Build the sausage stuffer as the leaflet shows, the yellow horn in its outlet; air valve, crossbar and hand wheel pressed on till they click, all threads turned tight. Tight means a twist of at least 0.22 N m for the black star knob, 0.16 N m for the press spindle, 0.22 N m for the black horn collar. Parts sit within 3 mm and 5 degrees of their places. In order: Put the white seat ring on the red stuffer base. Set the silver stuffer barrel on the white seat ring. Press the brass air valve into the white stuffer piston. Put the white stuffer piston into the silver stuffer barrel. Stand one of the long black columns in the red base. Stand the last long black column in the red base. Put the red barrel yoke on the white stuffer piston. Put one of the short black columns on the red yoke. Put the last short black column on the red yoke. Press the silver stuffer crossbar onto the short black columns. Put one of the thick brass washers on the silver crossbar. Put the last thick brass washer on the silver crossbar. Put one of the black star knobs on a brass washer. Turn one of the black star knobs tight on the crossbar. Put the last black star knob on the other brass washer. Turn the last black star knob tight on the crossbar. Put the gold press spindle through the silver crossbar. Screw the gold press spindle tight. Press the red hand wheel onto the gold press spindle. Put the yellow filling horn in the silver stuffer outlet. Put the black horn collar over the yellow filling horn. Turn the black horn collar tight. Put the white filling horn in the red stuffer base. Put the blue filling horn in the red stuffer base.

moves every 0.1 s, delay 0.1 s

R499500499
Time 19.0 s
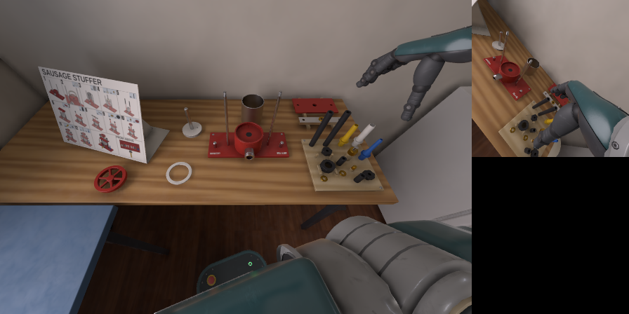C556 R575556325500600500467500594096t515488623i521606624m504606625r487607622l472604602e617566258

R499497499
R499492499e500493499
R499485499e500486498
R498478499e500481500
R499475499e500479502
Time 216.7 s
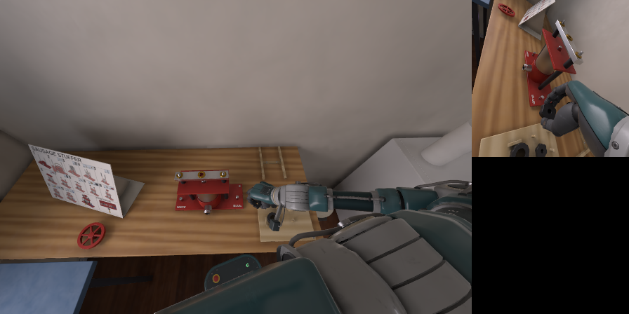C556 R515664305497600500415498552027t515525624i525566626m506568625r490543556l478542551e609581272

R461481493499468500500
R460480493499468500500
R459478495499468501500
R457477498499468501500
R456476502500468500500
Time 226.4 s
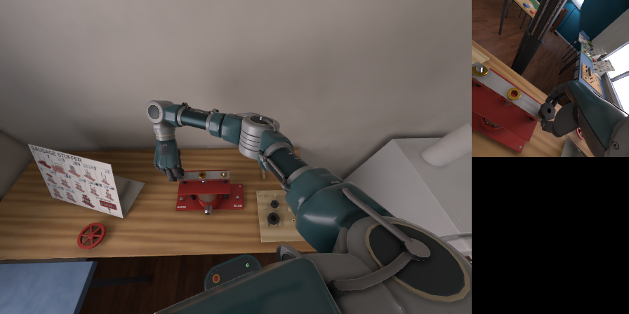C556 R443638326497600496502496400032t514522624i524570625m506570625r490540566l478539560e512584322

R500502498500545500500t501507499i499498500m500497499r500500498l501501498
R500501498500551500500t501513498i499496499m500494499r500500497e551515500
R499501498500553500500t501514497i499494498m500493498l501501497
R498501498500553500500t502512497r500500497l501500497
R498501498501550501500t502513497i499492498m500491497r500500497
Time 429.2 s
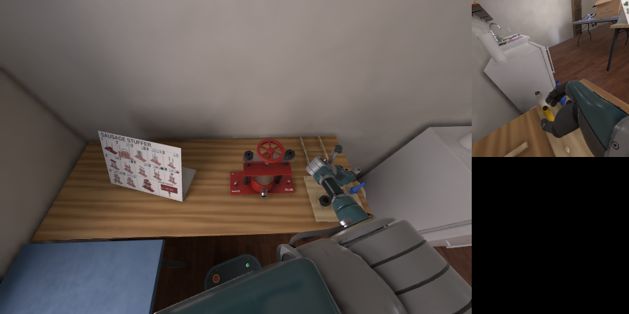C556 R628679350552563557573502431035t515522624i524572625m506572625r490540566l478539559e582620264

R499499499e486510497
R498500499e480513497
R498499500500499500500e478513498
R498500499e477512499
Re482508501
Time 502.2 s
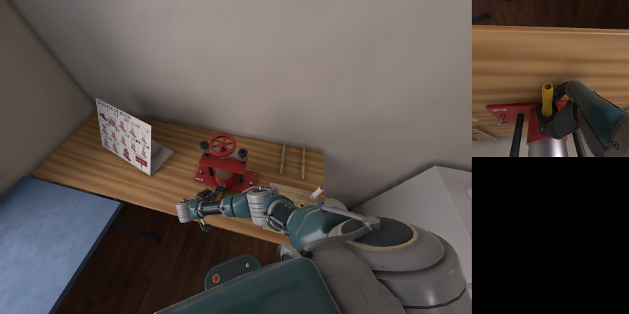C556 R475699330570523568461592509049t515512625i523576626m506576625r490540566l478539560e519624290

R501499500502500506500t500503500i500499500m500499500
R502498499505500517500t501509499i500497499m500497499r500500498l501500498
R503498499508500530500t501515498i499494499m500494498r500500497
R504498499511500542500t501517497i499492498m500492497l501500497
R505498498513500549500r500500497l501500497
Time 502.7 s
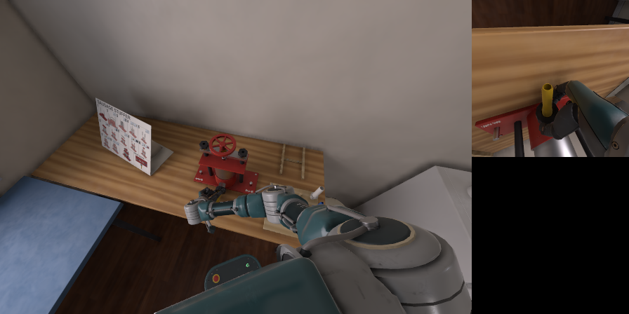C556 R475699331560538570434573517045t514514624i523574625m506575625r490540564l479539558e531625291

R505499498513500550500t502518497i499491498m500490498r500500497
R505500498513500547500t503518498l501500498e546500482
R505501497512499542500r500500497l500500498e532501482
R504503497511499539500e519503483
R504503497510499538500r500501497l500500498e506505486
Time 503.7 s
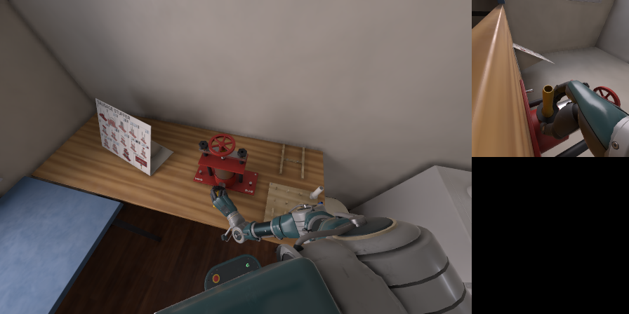C556 R476698331486541590431430521044t514515624i523574625m506575625r490541557l479540552e553629278

Rt499500500i500501500m500501500r501499501l500499501
Rt500499500m500501500
Rt501498500i500502500m500502500r500500501
Rt501497500i500502500m500502500
Rt501495500i500505500m500505500r500500501
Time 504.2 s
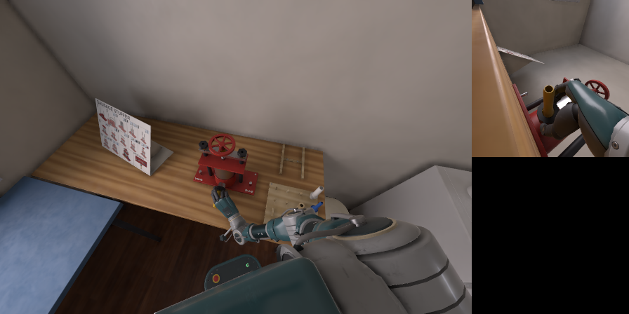C556 R476699331481536591440422518050t513513624i524577625m506578626r491540558l478539553e546631276

Rt501497500i500505500m500505499r500500502l500500503
R500499499499501494500t501499500r500500506
R499499500496501482500t501501500i500502500m500501500l501499503
R498499500493501472500t501501500l501500502
R497499500491500466500r499500502
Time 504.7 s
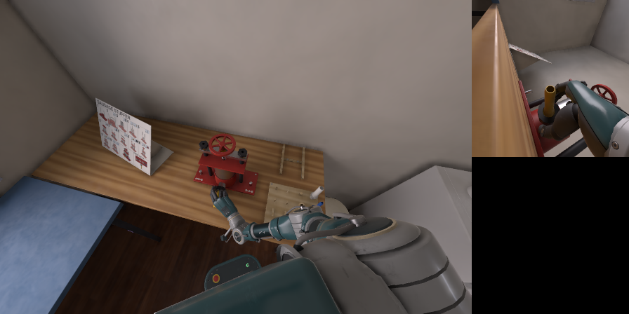C556 R476699331489543589427435522057t514510624i524582625m506583625r491540564l479538556e551630277

R497498500490500463500r499500502l500500502e521489511
R496498500490500462500
R495499500490499462500e498495513
R495499500490499462500l500501501e486496517
R496500501489500457500e472497520
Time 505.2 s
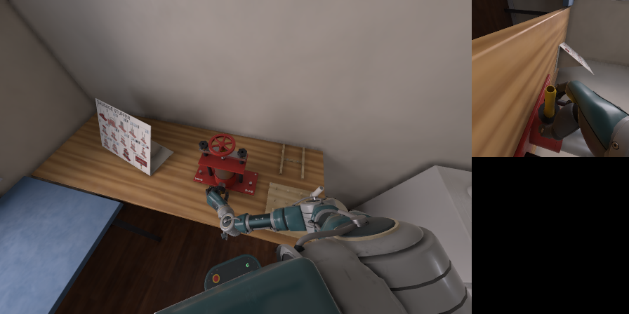C556 R475699331526555579404507527057t515511624i524582625m506583626r490540566l479538559e556625284

R496501500487500453500e457499519
R495501500486500450500e444499516
R496502500487500450500t500502500i500498500m501497500e433498510
R497501499489501456500t500505500i500495500m501494500
R499500499491501465500
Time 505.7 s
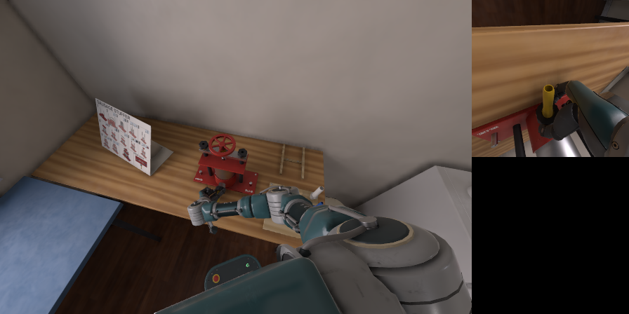C556 R475700331562535570439578515055t515511624i524581625m506581626r490540566l478539559e534625291

R500500499494501480500t501500500i500495500m500494499
R501500499498501493500t500499500i500495500m500494500
Ri500495500m500494500
R501499499501500500500t500509499i500496500m500496499
R502498499503500508500t501521497i499492499m499491497r500500497l501500498
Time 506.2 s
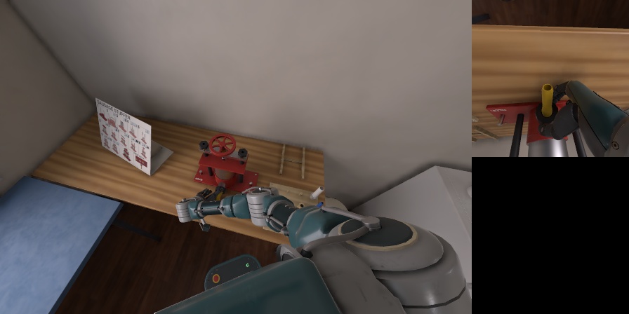C556 R475700330570523568460591509048t515513624i524576626m507575626r490540566l478539559e519624289

R502498499505500518500t502530494i499486497m499486495
R503498499507500528500l501500497
R503499499509500534500t503529493i499484496m499483494r500500497
R503499499508500532500m500484495l501500498
R503500498507500525500t503530493i498485497r500500497l500500498
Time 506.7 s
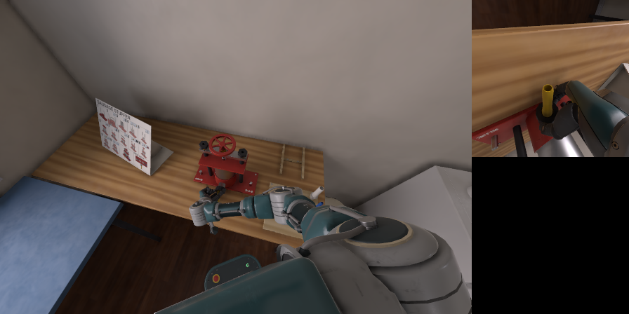C556 R475699331556543571426564519044t515515624i524574625m506575625r490540562l479539556e536625291

R502501498504500514500m500484495r500500497l500500498
hold
R501502499500500501500r500501497l500501498
hold
hold
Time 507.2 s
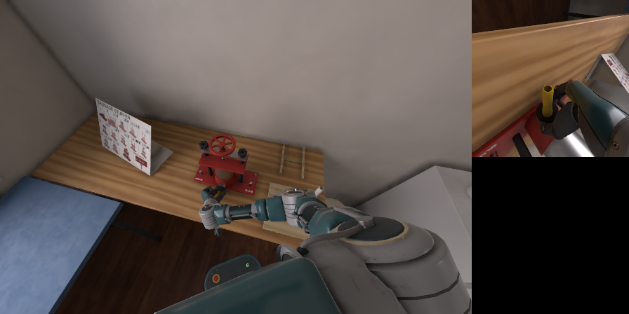C556 R475699331548549573416548523044t514515624i523574625m506575625r490540558l478540553e545625289

R502502499503499511500t504530493r500501498l500501498
R503501498506499523500
R504501498507499528500
R504502498507500528500t504530493r500502499l500501500e524500489
R504503497507500528500e519501489
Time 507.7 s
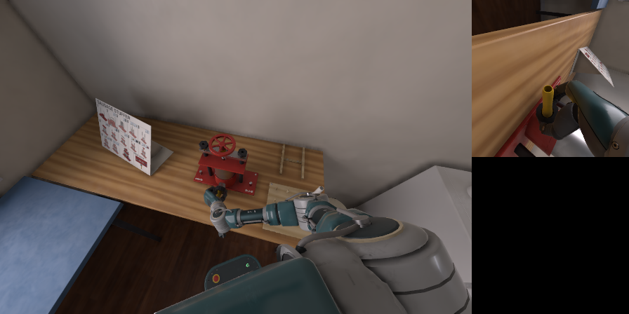C556 R475698331531555577405517526044t514515624i523574625m506574625r490542556l478541551e554625286

R504503498508499528500e514502488
R504503498508499528500e508503488
R503504498507499529500e501504491
R503504498507499529500e493505494
R503504497508499528500t507530493e486507494
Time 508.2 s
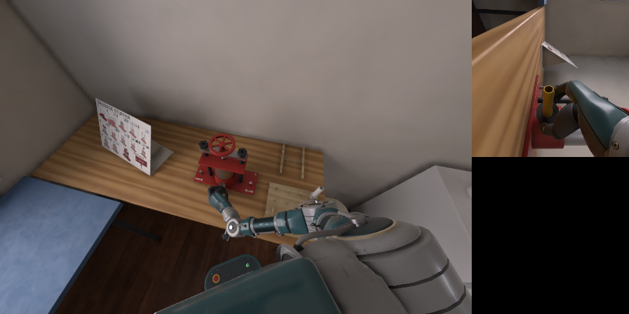C556 R476698331503553585411463526044t512516624i523574625m507575626r490543556l478542551e560626280

R502504498508500528500e478509493
R501503498507499527500t511528494m499482494
R499498499498500489500
R498497500495500479500t515527494i498485496m498480493
hold
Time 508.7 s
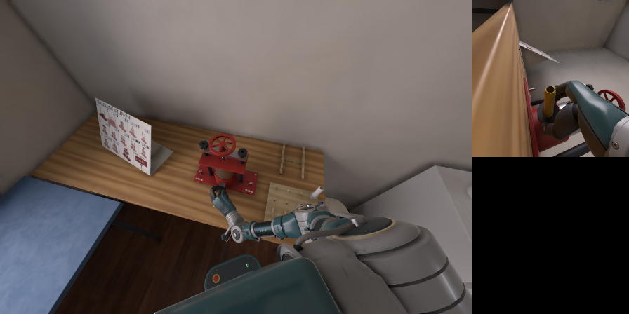C556 R477698331495548588420446525044t514516624i524574625m507575626r490543556l478542551e555629278

Rt507529493m499483495
hold
R500501498501500503500
R500501497502500507500
R500501497502500508500
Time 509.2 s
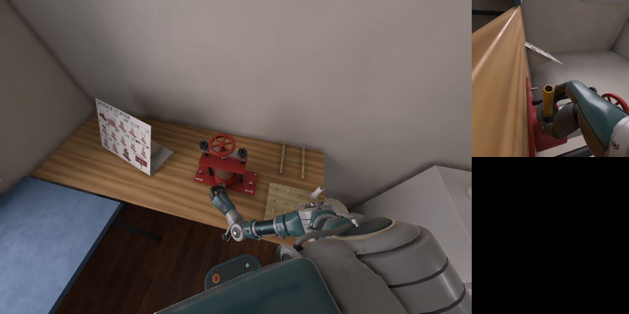C556 R476698331494548588419446524044t515516624i524574625m507575626r490543556l478542551e557628279

R500501498
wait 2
Rt505515498i499493499m499491498
Rt500499500i500499500m500499500
Ri500501500m500501500
Rt501498500i500501500m500501500
Rt501498500i500502500m500502500
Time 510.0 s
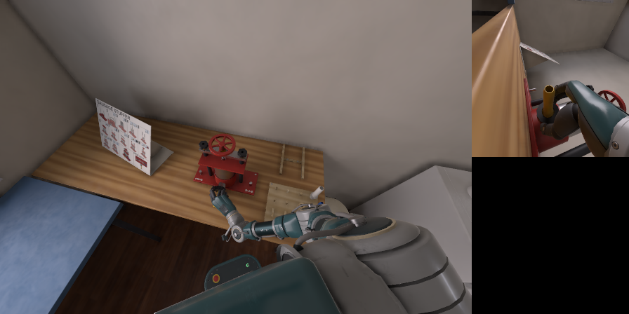C556 R476698331492546588422441523047t513514624i524576625m507577627r490543556l478542551e556628278

Rt501497500i500502500m500502500
Rt501496500i500507500m500506499r500498504l501498502
Ri500506500m499505499l500499503
Rt501499500i500504500m499503499r500498507l501498505
Rm499500499l500499503
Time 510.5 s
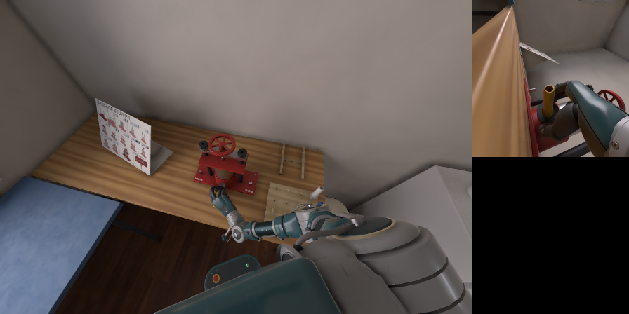C556 R476698331491546588423441523058t514510624i524582626m507583626r490541559l478541553e555628278

R499499498l500500502
R500495490r500500502l501499503
R502490480t500501500r500500502
R503488475r500500502l501499503
R502488474r500500502
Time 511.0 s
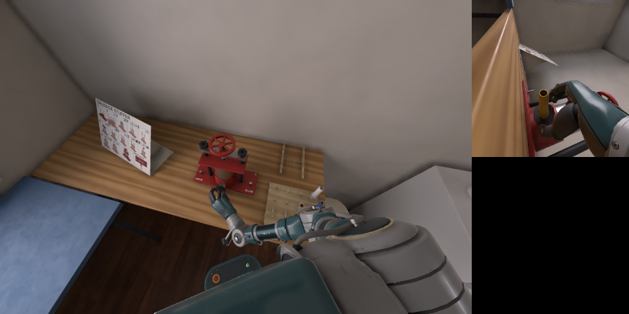C556 R477695326491546588423441523057t515511624i524583626m506583625r490541564l479539558e558628276

R501490479
R500492485
R500496492
hold
hold
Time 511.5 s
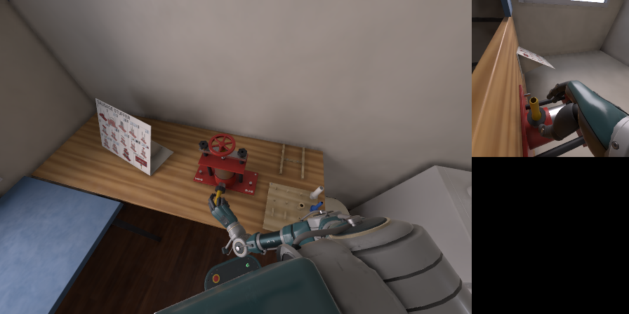C556 R478692318492546588423441523057t515511624i524583626m506583625r490541566l479539559e563628273

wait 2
Rt500498501i498503501m500495499
Rt500491501i496511501m499479489
Rt500482500i494517500m499466471
Rt500480498i494517498m500468455
Rt501485498i495512497m501482461
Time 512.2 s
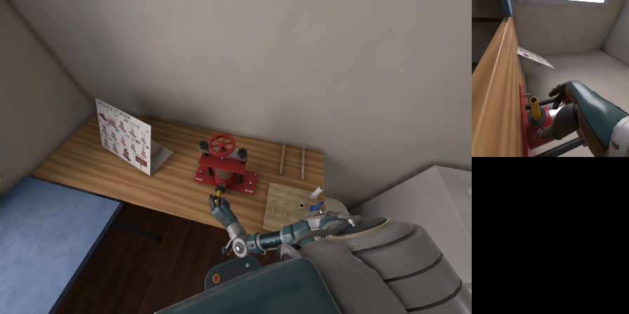C556 R477692318491546588423441523064t515495625i518599626m505549597r490541566l479539559e563628273

hold
Rt500497499
hold
hold
hold
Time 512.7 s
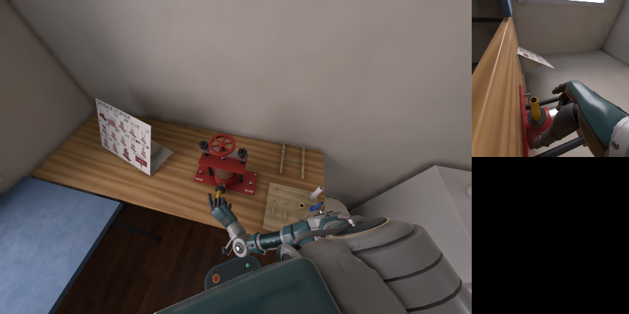C556 R477692318491546588423441523072t515488623i516605624m506544575r490541566l479539559e563628273

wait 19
R513497505499503500500t500511502i499489502
R528494513497506501500t500516502i499484502e520489506
R544491520496508501500t500516501i499484501
R553489525495511501500t500512500i500489500
R558488525494513501500t500511500i500489500
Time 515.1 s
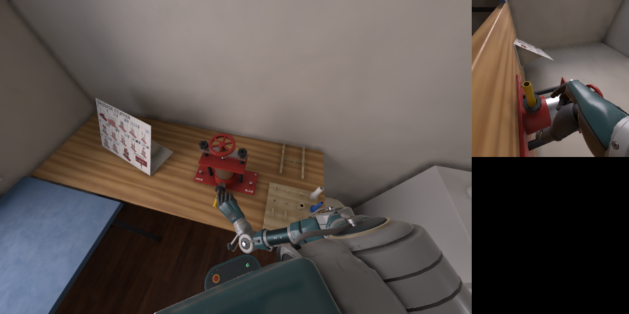C556 R489690323498549587425441531051t515502625i515590626m506544575r490541566l479539559e571624275

R558487523493515501500t500513500i500488500
R559485519491519501500t500508500i500493500e533475501
R560483513489523501500t501508499i501494499m500500499r500500499e531474500
R557481506487527501500t500499500i500498500r500499500e527476497
R553481499486530501500t500502500i500497500e522479496
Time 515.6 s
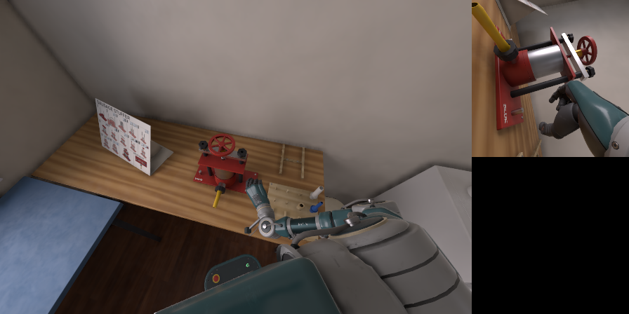C556 R522683334522563574442448562029t515516624i515577625m506544574r490541566l479539559e589611275

R551482495486531501500t500502500i500497500e519480498
R551483494485531501500t501515498i502485498m500500498r500501498l500501498
R554485493485531502500t500501500i500499500m500500501r500501500l500500501
R557487493485531502500t500510499i500491499m500500499r500500499l500500499
R561488494485531501500t499495501i499507501m500500502r500500501l500500501
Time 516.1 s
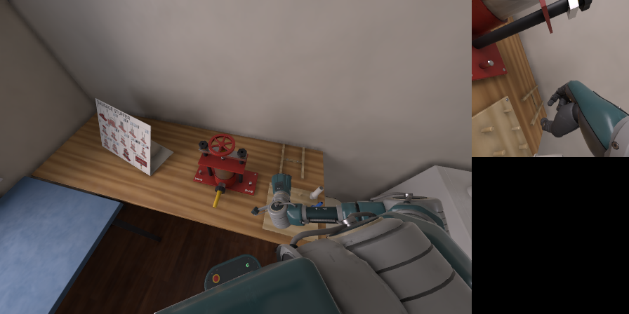C556 R552674331550580533488469594015t516525623i516567624m506544573r490541565l479539558e600599274

R563489495485530501500m500500501
R561492496486528501500l500500501e515466506
R556495496488526501500e511470507
R543499497491520501500
R530504497493514500500
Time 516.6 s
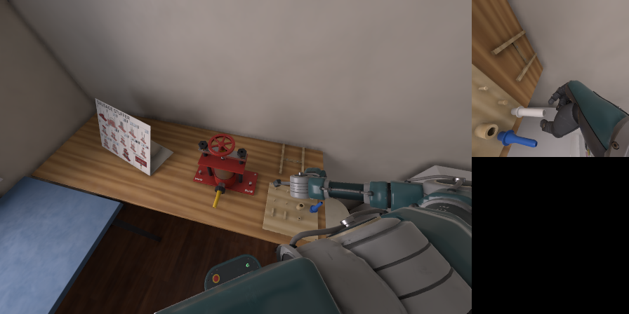C556 R584670327551584483538496592023t515521624i515573625m506544574r490541566l479539560e608582276

R516510497496508500500
R504514499
R499510499
hold
hold
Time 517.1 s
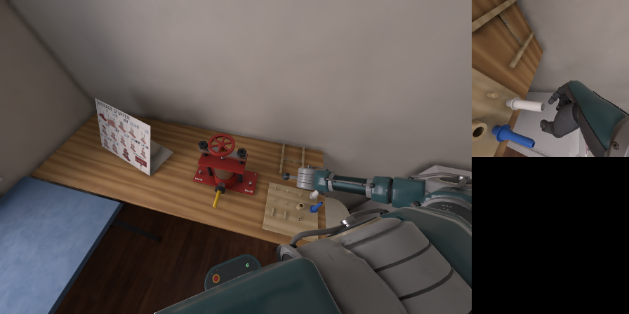C556 R592675325548583470550502586023t515520624i515573625m506544574r490541566l479539560e607582276

hold
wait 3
R497509503501499500500
R495517506
R496518504
R498514501t501504500i500497500
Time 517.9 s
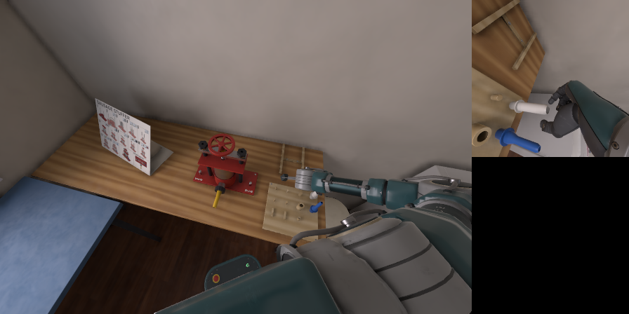C556 R591679327548583471550501587023t515520624i515573625m506544574r490541566l479539560e606586276

R499508498t501506500i500495500
R499502498t500506500
Rt500505500i500495500
Rt500504500i500495500
Rt500504500i500495500
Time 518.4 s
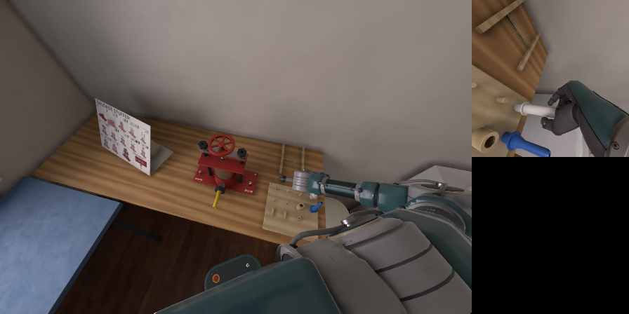C556 R591683328548583472550501587015t515526624i516569626m506544574r490541566l479539560e604590276

Rt500504500i500495500
Rt500504500i500495500
Rt500503499i500496499
Rt501511496i502488496m500500498r500500498l500500498
Rt502520493i503481492m500500497r500500497l501500497
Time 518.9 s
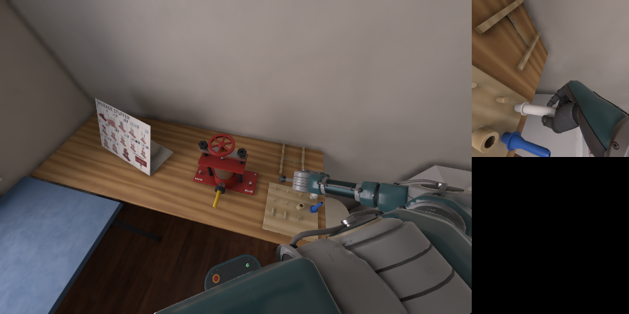C556 R591683328548583472550501587009t515530625i515564626m506544574r490541566l479539560e604590276

Rt502523492i503479492
Ri503479492m500500497r500500497l501501497
Rm500500497r500500497
Rm500500497l500500498
Rm500500497r500500497l500500498
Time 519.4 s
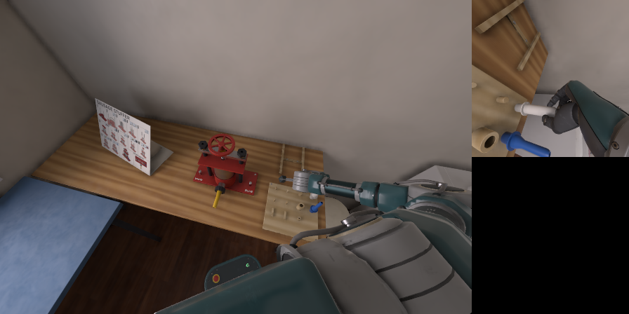C556 R591683327548583472550501587007t515531624i515562625m506544569r490541561l479540555e604590276

R499497499
R500486499m500500497r500501497l500501498
R499474499500499499500
R491469498500496500500m500500497r499501498l500501498
R481470496500493500500
R463473493500485500500m500500497r499501499
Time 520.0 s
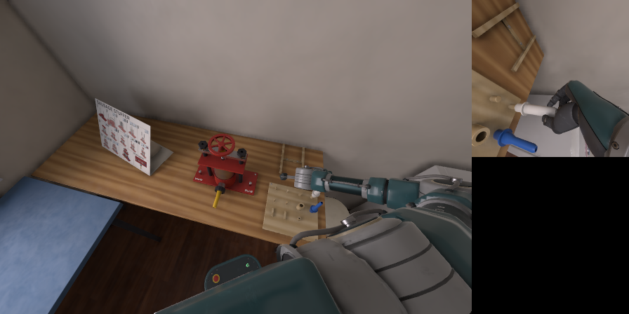C556 R590674327549583473547501588007t515531624i515562625m506544566r490541557l479541552e607583276

R446477491500478500500
R436483490500477500500
R433489491500479500500e485526505
R432493492500481500500e479533507
R432496494500484500500e473538508
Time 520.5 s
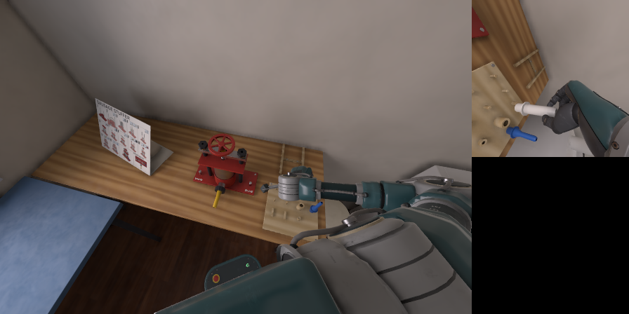C556 R562663324555583492513500599007t515531624i515562625m507544563r490542557l478541551e604588278

R432498494500486500500
R432499494500488500500
R433500494500489500500
R433501495500489500500e454531513
R433501496500490500500e451527514
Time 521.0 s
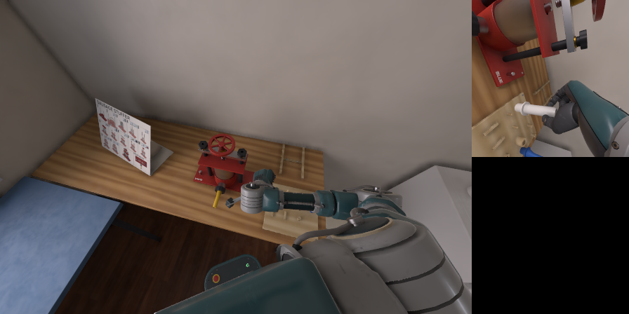C556 R526662322555583507488500599007t515531624i515562625m507544563r490542557l478541551e584611283

R433501496500491500500e448524512
R434502496500491500500e447520509
R434502496500491500500e446515508
R434503498500491501500e446511507
R434503501500492501500e446506506
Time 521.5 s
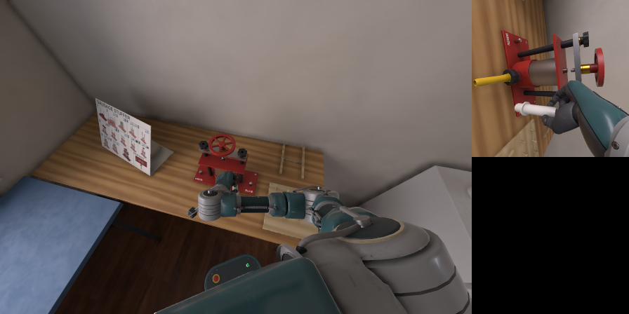C556 R491663321554583516470501595007t515531624i515562625m507544563r490542557l478541551e555623289

R435503504500492501500e446502506
R435503508500491501500e447498506
R438503516501491501500e450493507
R444504525501492501500e455488508
R462505538500494501500e469486512
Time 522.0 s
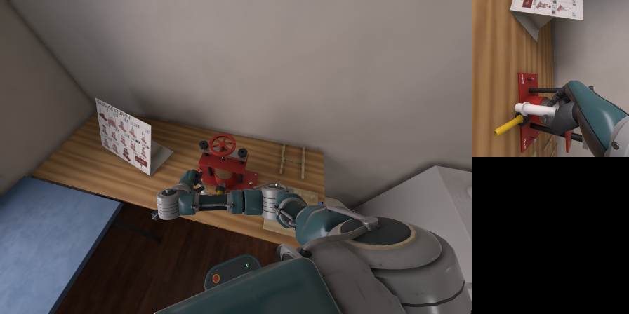C556 R453665328550583525454500589007t515531624i515562625m507544563r490542557l478541551e521622294

R481505549500496501500e483485516
R499505555500498501500
R508505555
R511507545
R509510532
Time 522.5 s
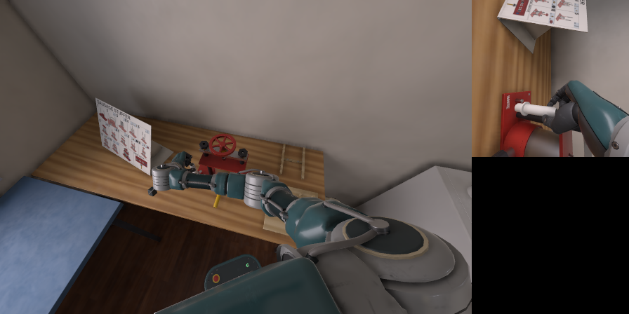C556 R446668352549583528450500587007t515531624i515562625m507544563r490542557l478541551e516616300

R505512517
R502513506
R500509500
hold
hold
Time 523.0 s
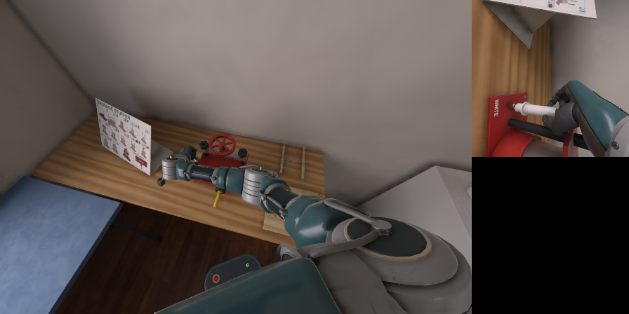C556 R448674361548583528450500587007t515531624i515562625m507544563r490542557l478541551e515614301

hold
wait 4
R497500498
R496501498
R497503498
R499504499
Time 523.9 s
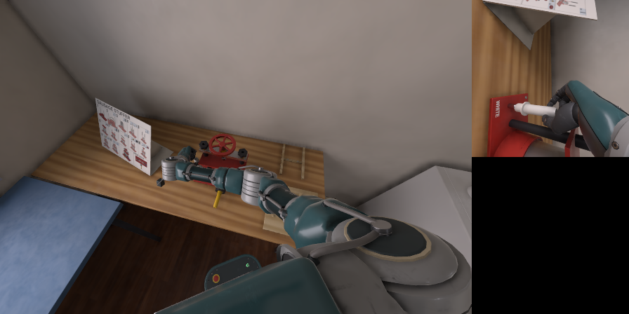C556 R447674361548583528450500587007t515531624i515562625m507544563r490542557l478541551e514614301

R500505499
R500503499
hold
R500500499
hold
hold
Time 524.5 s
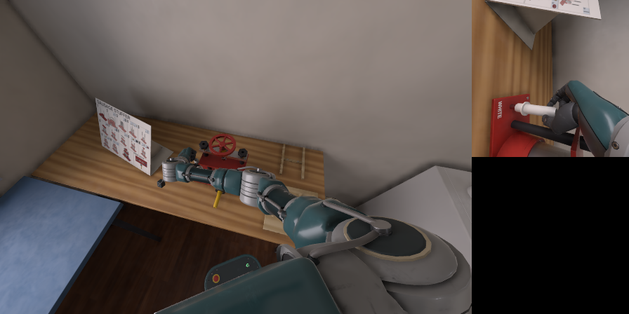C556 R447676361548583528450500587007t515531624i515562625m507544563r490542557l478541551e513615300

R500506498
R499512498
R499512498
R499509499
R500507499
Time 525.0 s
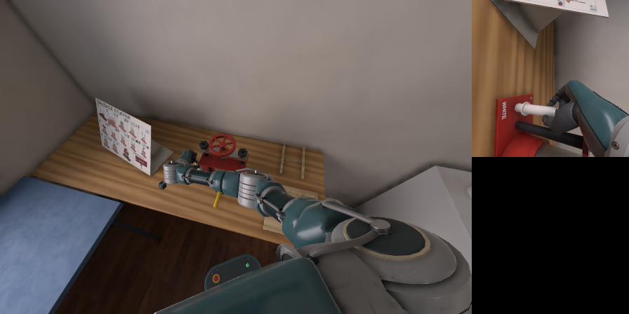C556 R447681360548583528450500587007t515531624i515562625m507544563r490542557l478541551e511615299

R499504499
R500502499
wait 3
Rt501517495i503484495m500501500r500501499
Rt500506499i501495499
Rt500499500i500501500m500499500r500499500
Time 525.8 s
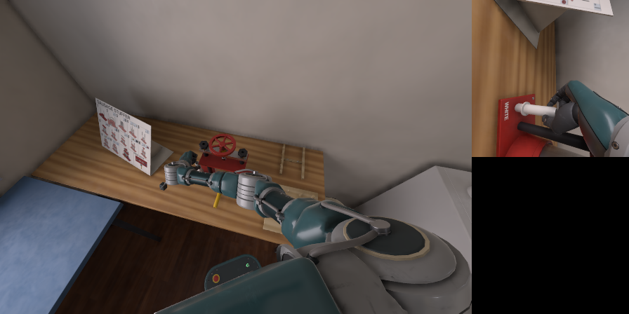C556 R447683361548583528450500587008t515531624i515563625m507544563r490542556l478541551e510615298

Rt500498500m500499500r500499500
Rt501498500i500501500
Rt500498500i500502500
Rt500494500i500506500m500500502r500500501l500500501
R495492496t500492500i500509500m500499506r500499504l501498503
R489481492t500496500i500504500l500498505
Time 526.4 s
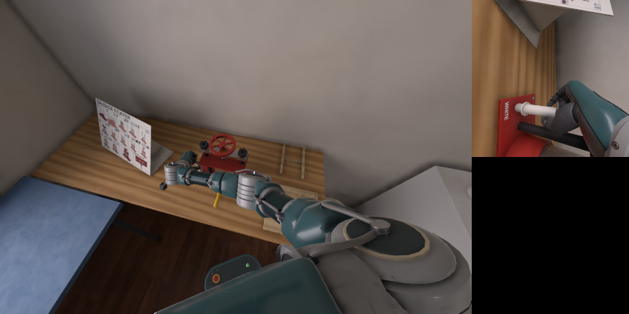C556 R447683360548583528450500587015t515525624i515568625m507544564r490541557l478541552e510615298

R487472483t500501500i500499500m500500506r500499507l500499503e500496504
R491468473i500497500m500501506l500500502
R504475461500501500500t500502500r500500504l501500502
R521487450m500500502r500500502
R536499447501502500500m500500502r500500502
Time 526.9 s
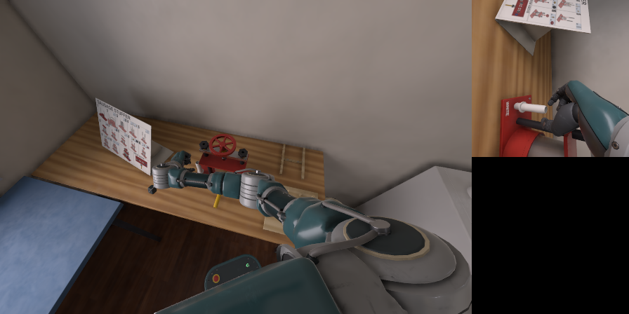C556 R444670349547584528450499587017t515524624i515569625m507543572r490540564l478539556e514616298

R544507450502504501500l500500502e543519485
R550511457502508503500e545515484
R555512465503512505500l500500502
R559513474505517507500
R563513482507521508500
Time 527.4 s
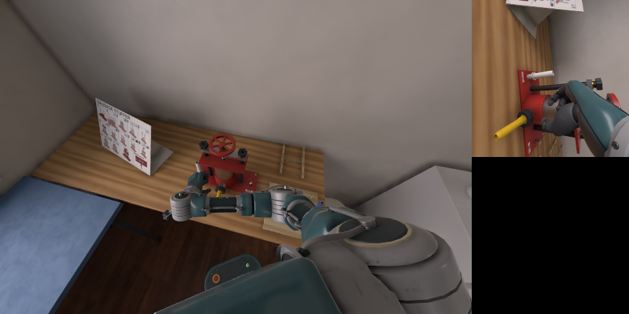C556 R467672326545585526460494592017t515525624i515569625m507543574r490540566l479539559e538626289

R565512490508524509500e546502478
R565511495508526511500e544498480
R565510500509527511500e542496479
R565510503509528511500e539494479
R564508503509528512500e537491480
